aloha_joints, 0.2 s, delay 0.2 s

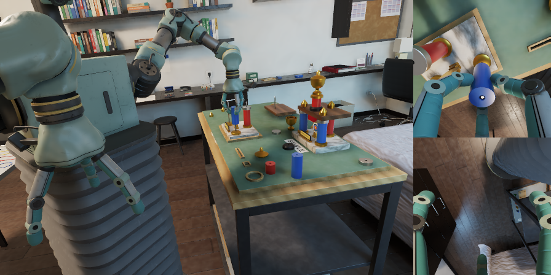R joints 95 38 -74 130 -120 127 139, 354 -146 234, 0 0 -100, 0 100 0, 142, tips 0 -82 147, 71 41 147, -71 41 147. L joints 38 131 -76 112 -84 63 -78, 117 628 153, 0 0 -100, 78 -62 0, 28, tips 0 22 146, 19 -11 146, -19 -11 146. Torso joints 386. Base. Camera 728 -264 463, -62 69 -37, 77 63 -10
[0.669, 2.285, -1.332, 1.950, -1.462, 1.097, -1.367, 0.20, 0.000, 0.022, 0.146, 0.019, -0.011, 0.146, -0.019, -0.011, 0.146, 1.659, 0.666, -1.290, 2.275, -2.086, 2.221, 2.430, 1.00, 0.000, -0.082, 0.147, 0.071, 0.041, 0.147, -0.071, 0.041, 0.147, 0.386, 0.000, 0.000, 0.000]

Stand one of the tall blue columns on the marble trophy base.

[0.696, 2.224, -1.414, 1.958, -1.524, 1.018, -1.286, 0.09, 0.000, 0.010, 0.140, 0.000, -0.002, 0.137, -0.001, -0.002, 0.136, 1.658, 0.668, -1.290, 2.276, -2.086, 2.221, 2.430, 1.00, 0.000, -0.082, 0.147, 0.071, 0.041, 0.147, -0.071, 0.041, 0.147, 0.387, 0.000, 0.000, 0.000]
